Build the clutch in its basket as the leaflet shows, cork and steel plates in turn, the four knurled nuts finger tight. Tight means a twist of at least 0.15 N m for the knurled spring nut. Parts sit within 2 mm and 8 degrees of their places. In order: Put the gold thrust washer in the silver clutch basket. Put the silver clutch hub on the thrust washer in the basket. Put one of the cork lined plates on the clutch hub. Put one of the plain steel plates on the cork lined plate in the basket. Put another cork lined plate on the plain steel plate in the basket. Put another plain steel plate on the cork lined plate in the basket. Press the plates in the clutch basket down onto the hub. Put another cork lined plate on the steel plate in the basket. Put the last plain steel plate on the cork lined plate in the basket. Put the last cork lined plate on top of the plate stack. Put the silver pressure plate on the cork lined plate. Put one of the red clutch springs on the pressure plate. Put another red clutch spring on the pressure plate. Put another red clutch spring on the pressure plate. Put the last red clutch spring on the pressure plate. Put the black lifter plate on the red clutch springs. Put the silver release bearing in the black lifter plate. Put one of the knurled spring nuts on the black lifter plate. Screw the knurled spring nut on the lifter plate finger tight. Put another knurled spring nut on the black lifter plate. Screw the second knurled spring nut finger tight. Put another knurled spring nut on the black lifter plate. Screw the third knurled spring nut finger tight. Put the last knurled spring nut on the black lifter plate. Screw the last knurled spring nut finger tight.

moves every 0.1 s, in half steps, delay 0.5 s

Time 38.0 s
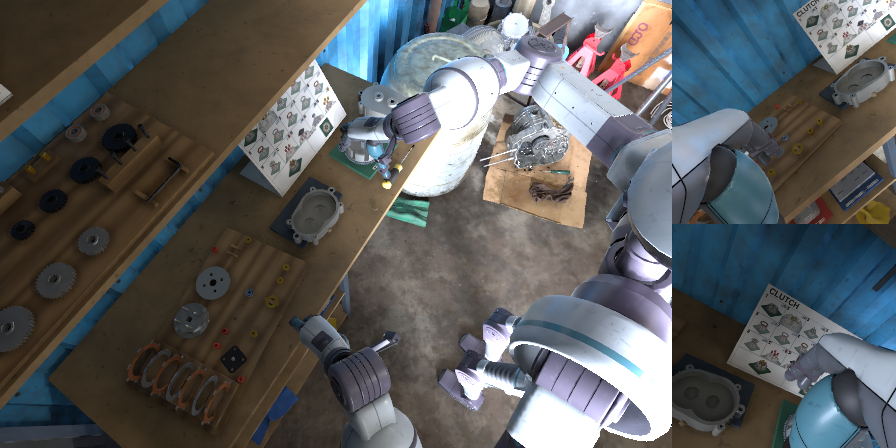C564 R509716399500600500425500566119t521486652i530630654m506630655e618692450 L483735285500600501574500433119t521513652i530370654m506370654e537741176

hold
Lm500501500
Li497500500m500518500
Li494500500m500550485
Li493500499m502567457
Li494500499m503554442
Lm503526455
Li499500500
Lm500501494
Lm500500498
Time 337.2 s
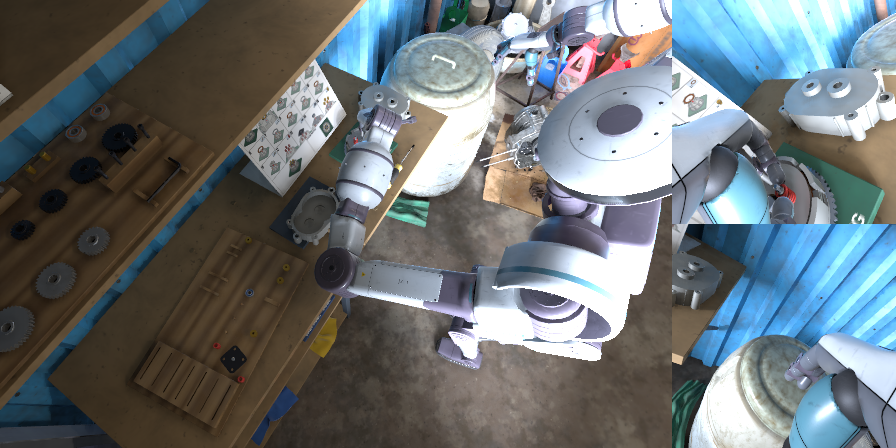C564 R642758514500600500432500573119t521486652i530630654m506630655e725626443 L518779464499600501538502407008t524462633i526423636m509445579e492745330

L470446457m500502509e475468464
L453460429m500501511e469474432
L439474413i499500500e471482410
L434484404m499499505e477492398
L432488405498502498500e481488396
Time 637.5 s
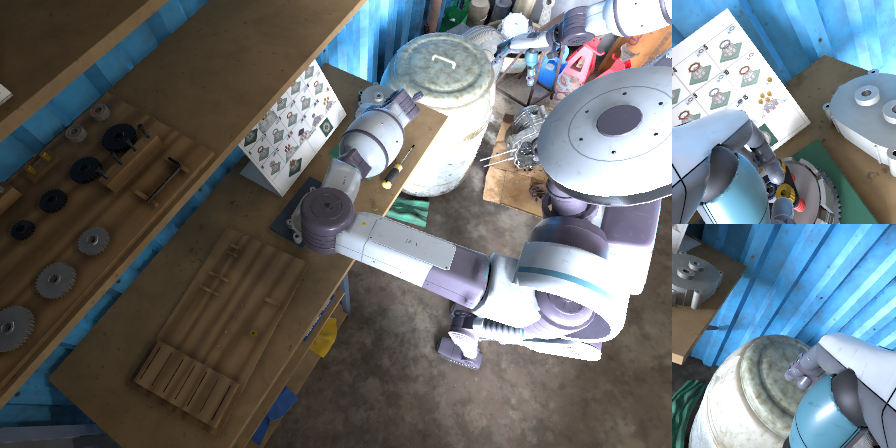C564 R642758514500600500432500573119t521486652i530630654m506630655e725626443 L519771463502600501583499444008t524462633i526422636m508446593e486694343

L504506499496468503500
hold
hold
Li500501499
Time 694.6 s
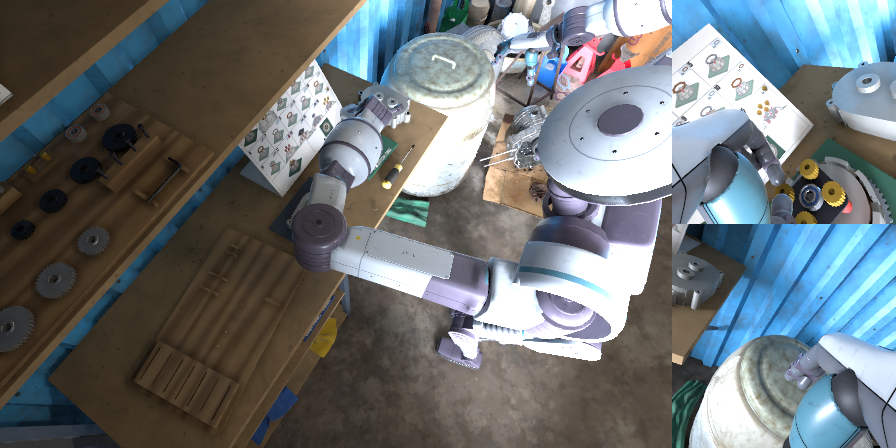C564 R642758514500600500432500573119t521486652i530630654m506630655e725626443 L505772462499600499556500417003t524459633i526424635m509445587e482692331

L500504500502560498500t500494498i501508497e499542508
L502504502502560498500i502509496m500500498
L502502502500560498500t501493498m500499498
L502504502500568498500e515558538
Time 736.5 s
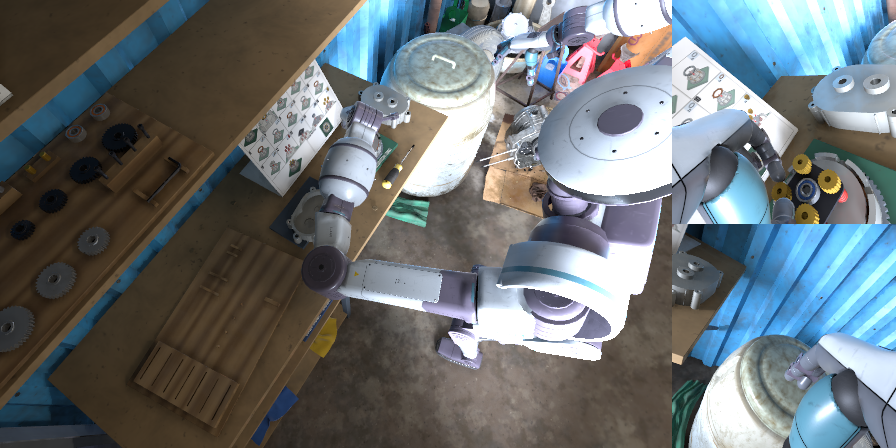C564 R642758514500600500432500573119t521486652i530630654m506630655e725626443 L505773462500600501539501408009t524463633i528420636m509446591e486731326

Lt500499500i500505500
Lt500502500i500502500
L498500500t501495497i501505497m500500499
Lt501487495i502511494m500500496
Lt502482492i503515491
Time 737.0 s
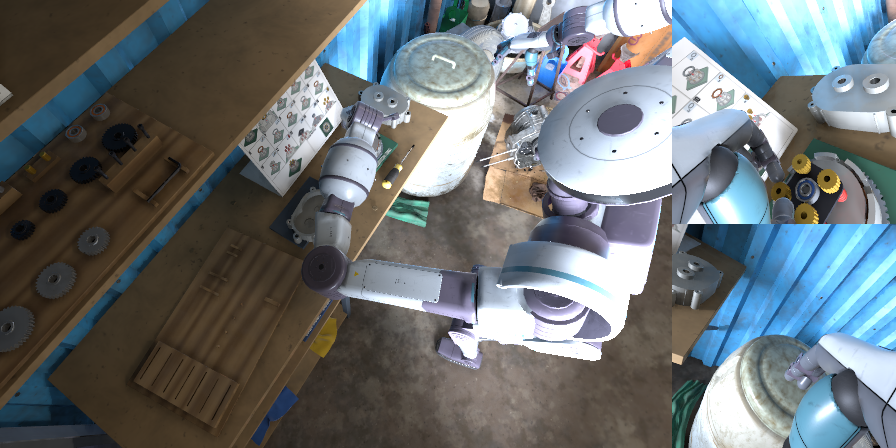C564 R642758514500600500432500573119t521486652i530630654m506630655e725626443 L505773462500600501539501408008t524462633i527422635m509446592e486731326

Lm500500496
L500500500500510500500t502483493i503516492m500500496
L498498500500528500500m500500496
L498498500500542500500m500500496
L498500500500548500500m500500496e492484489
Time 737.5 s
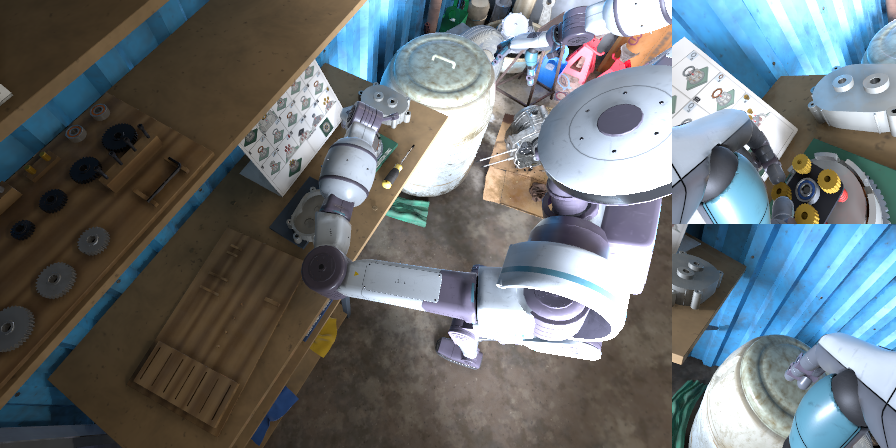C564 R642758514500600500432500573119t521486652i530630654m506630655e725626443 L505774462500600501539501408005t525461632i527425635m509446591e486731326

L500500500500538498500
L500500502500520498500t499484492m500500497
hold
Lt499489495i503513493m500499497
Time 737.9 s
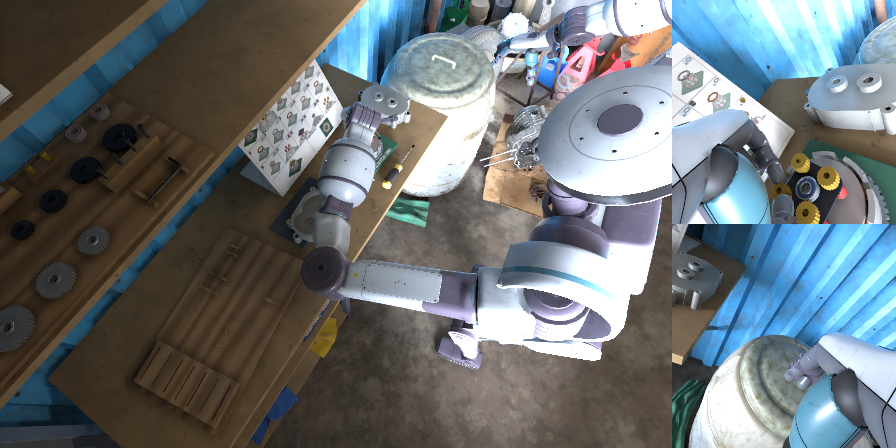C564 R642758514500600500432500573119t521486652i530630654m506630655e725626443 L505773462500600501531501405004t525460633i527425635m509446585e485731325

Li503514493
L502500500500510500500t500486493i503516491m500498498
L502500502500526500500t500485493i503517491
L502500502500530500500t500484493i503518490
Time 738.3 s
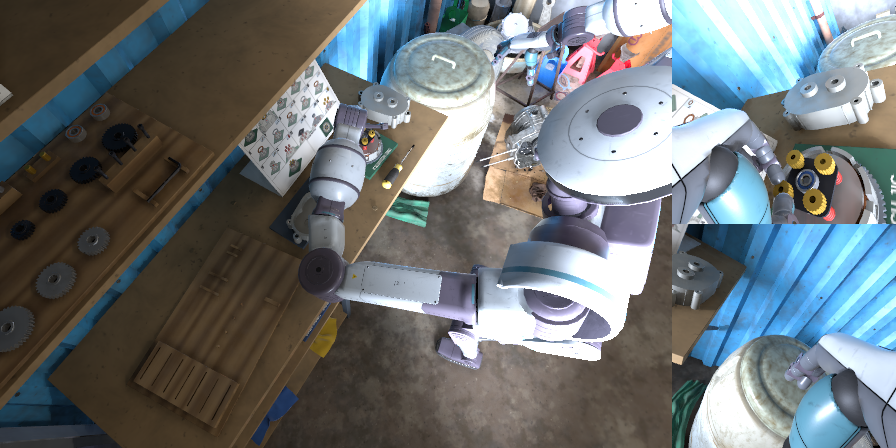C564 R642758514500600500432500573119t521486652i530630654m506630655e725626443 L504773462500600501506501400003t526459632i526425635m509446581e484729323

hold
hold
hold
L500502502500502500500t500492497i502510496
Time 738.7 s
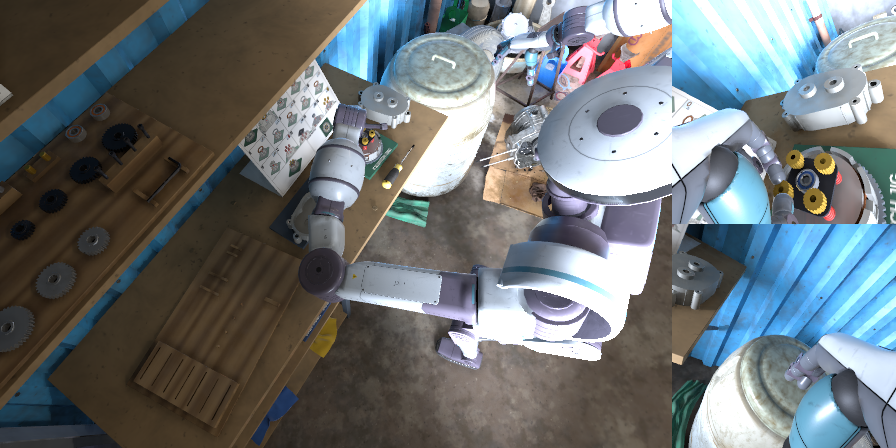C564 R642758514500600500432500573119t521486652i530630654m506630655e725626443 L504773462500600501504501400003t526459632i527425635m509445578e484729323

Lt500500499i500501500
Lt500501500i500499500
L502502500
Lt500501500i500499500
L500500500i500499500
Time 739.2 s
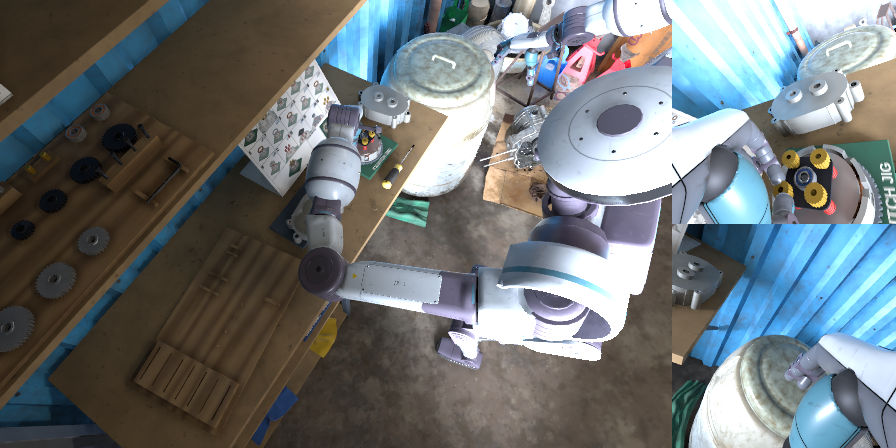C564 R642758514500600500432500573119t521486652i530630654m506630655e725626443 L504773462500600501491501400004t526459633i526425636m509444578e484728324

Lt500503500i500497500
hold
hold
Lt499500500m500501505
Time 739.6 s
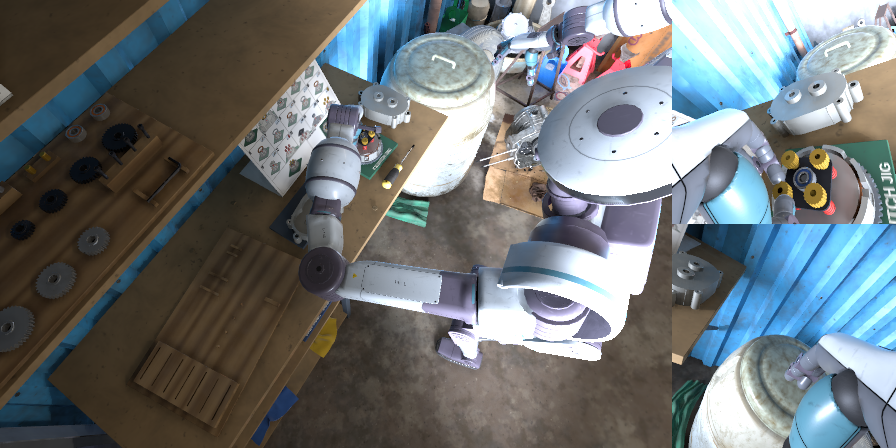C564 R642758514500600500432500573119t521486652i530630654m506630655e725626443 L505773463500600501490501401006t526460633i526423636m509444578e484729324

L500492500i500500499m500502509
L500476500t499500500m500501510
L500466502t499500501m500501509
L502468502500504500500
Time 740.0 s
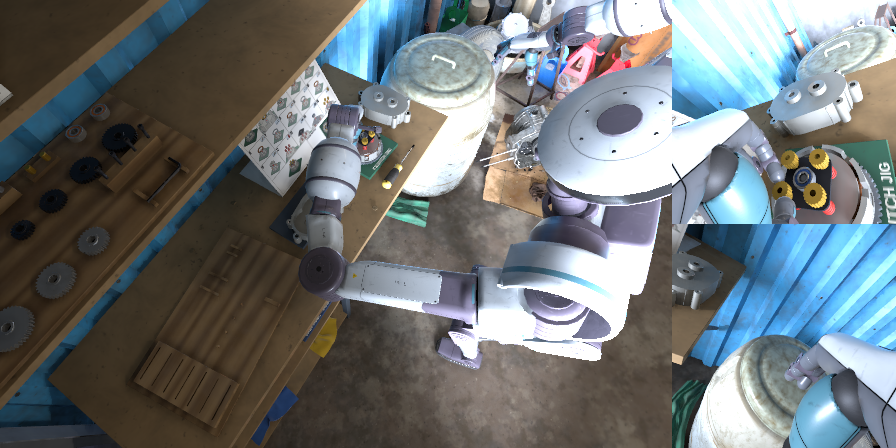C564 R642758514500600500432500573119t521486652i530630654m506630655e725626443 L505773463500600501490501401010t526463633i526421636m509444578e484729324

L505478503500512500500m499500504
L503488506500522500500e500488512
L503496508500530498500e503494518
L506498509500536498500m500500501e506498523
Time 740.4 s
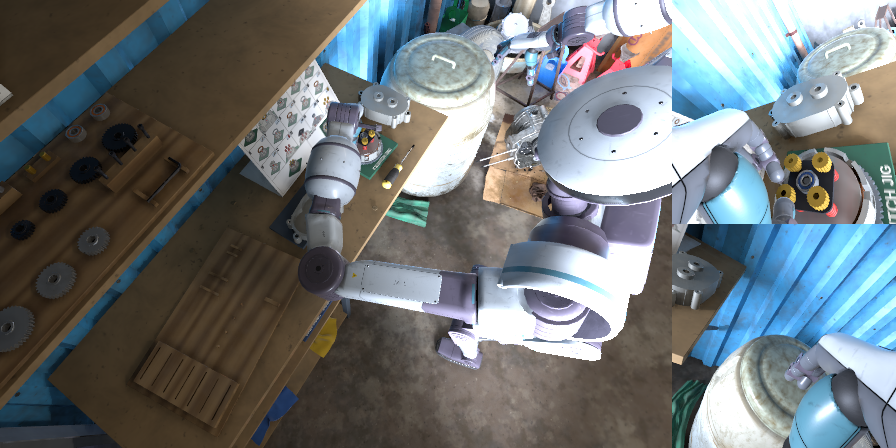C564 R642758514500600500432500573119t521486652i530630654m506630655e725626443 L504770463500600501490501401009t525463633i526420635m509446587e484728324

L508500509500538500500
L508498511500538500500
L508500509500536500500
L508502511500536500500
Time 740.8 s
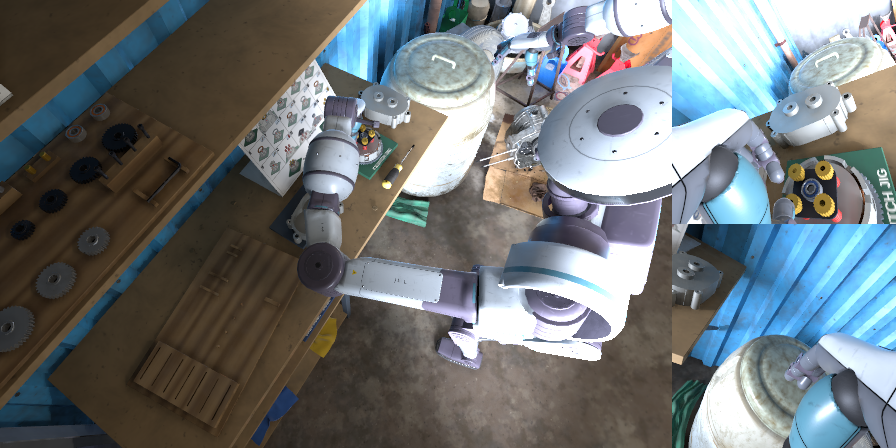C564 R642758514500600500432500573119t521486652i530630654m506630655e725626443 L505766463500600501479501402009t525463634i526420635m508446592e484725326

L508500511498536500500
L508500511498536498500
L508498511500538500500
L508502509500538500500e514490542
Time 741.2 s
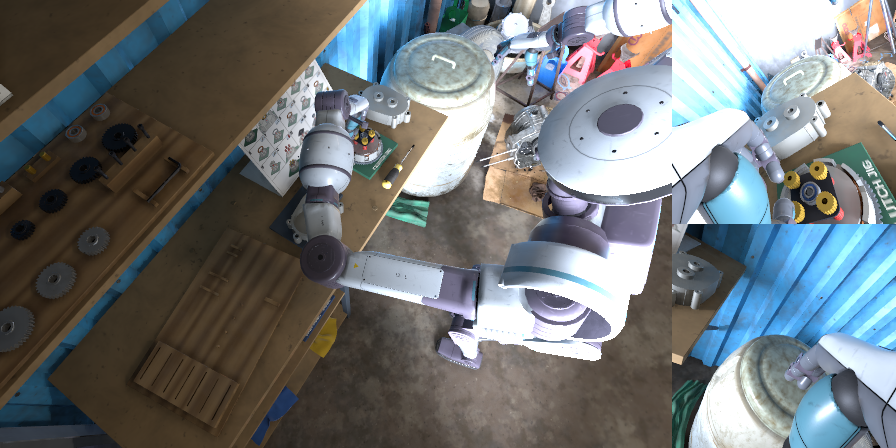C564 R642758514500600500432500573119t521486652i530630654m506630655e725626443 L507766465500600501457501410009t525463634i526420635m508446593e485725331

L508500509498536500500e516486544
L508500511498536500500
L508500511500536500500
L506502509500534500500
